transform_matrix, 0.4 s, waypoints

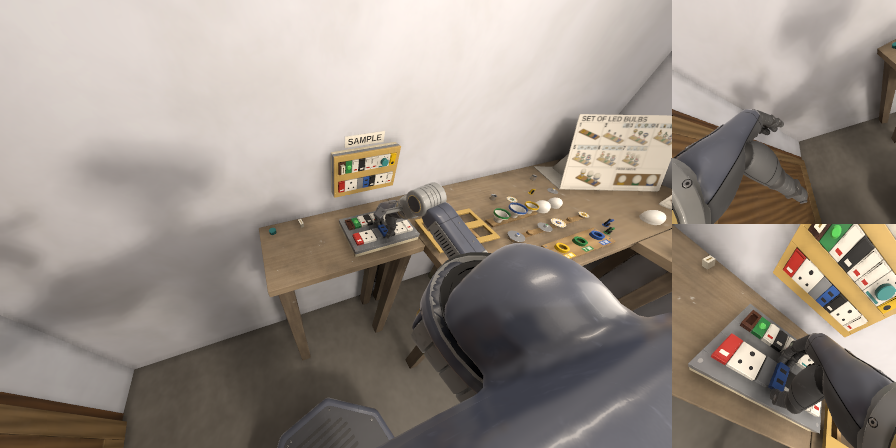R 435 -472 52, 0 0 -100, 96 -27 0, 39, tips 14 19 124, 23 73 126, 6 73 125, -10 42 56, -22 41 51. L 389 322 314, 0 0 -100, -100 0 0, 96, tips 15 12 123, 21 -106 124, 4 -106 125, -13 -107 122, -28 -104 102. Base. Head -35 45. Camera 99 -46 587, 59 -40 -70, -57 -82 0
right matrix: 0.267 0.964 0.003 0.435 0.964 -0.267 -0.003 -0.472 -0.002 0.003 -1.000 0.052; gripper: 0.039; thumb: 0.014 0.019 0.124; index: 0.023 0.073 0.126; middle: 0.006 0.073 0.125; ring: -0.010 0.042 0.056; little: -0.022 0.041 0.051
left matrix: 0.000 -1.000 -0.003 0.389 -1.000 0.000 -0.001 0.322 0.001 0.003 -1.000 0.314; gripper: 0.096; thumb: 0.015 0.012 0.123; index: 0.021 -0.106 0.124; middle: 0.004 -0.106 0.125; ring: -0.013 -0.107 0.122; little: -0.028 -0.104 0.102
base: 0.000 0.000 0.000
head: -0.604 0.778

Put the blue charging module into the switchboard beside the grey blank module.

right matrix: 0.268 0.963 0.000 0.435 0.963 -0.268 -0.003 -0.472 -0.003 0.001 -1.000 0.043; gripper: 0.044; thumb: 0.014 0.016 0.124; index: 0.024 0.077 0.125; middle: 0.006 0.077 0.125; ring: -0.010 0.043 0.056; little: -0.021 0.041 0.051
left matrix: 0.000 -1.000 -0.002 0.390 -1.000 0.000 -0.001 0.321 0.001 0.002 -1.000 0.314
